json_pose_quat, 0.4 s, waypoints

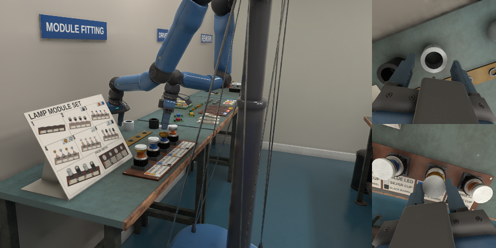R 265 47 933, 16 7 -98, 40 -92 0, 45. L 579 -28 879, 22 -14 -97, -53 -85 0, 74. Base. Camera -236 1381 1314, 28 -93 -25, -95 -30 4
{"right": {"position": [0.265, 0.047, 0.933], "rotation": [0.019, -0.975, -0.203, -0.086], "gripper": 0.045}, "left": {"position": [0.579, -0.028, 0.879], "rotation": [0.036, 0.953, -0.274, 0.124], "gripper": 0.074}, "base": [0.000, 0.000, 0.000]}

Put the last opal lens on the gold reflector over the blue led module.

{"right": {"position": [0.264, 0.046, 0.913], "gripper": 0.036}, "left": {"position": [0.581, -0.029, 0.849], "rotation": [0.037, 0.953, -0.273, 0.124]}}
